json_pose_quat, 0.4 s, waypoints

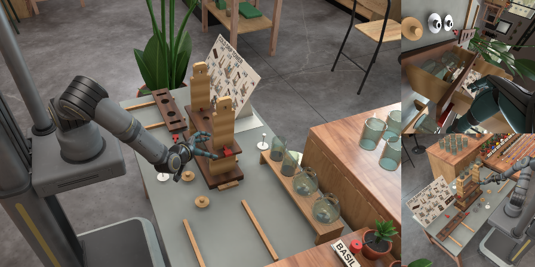R 467 -127 195, 91 -6 -42, 8 100 5, 81, tips 12 -9 104, 18 85 106, 3 88 105. Base. Camera 169 -904 1011, 24 70 -67, 94 -34 -3
{"arm": {"position": [0.467, -0.127, 0.195], "rotation": [0.540, 0.049, 0.840, -0.002], "gripper": 0.081, "thumb": [0.012, -0.009, 0.104], "index": [0.018, 0.085, 0.106], "middle": [0.003, 0.088, 0.105]}, "base": [0.000, 0.000, 0.000]}

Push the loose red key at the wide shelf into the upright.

{"arm": {"position": [0.506, -0.129, 0.178], "rotation": [0.540, 0.049, 0.840, -0.003], "thumb": [0.013, -0.008, 0.104], "index": [0.018, 0.087, 0.105]}}
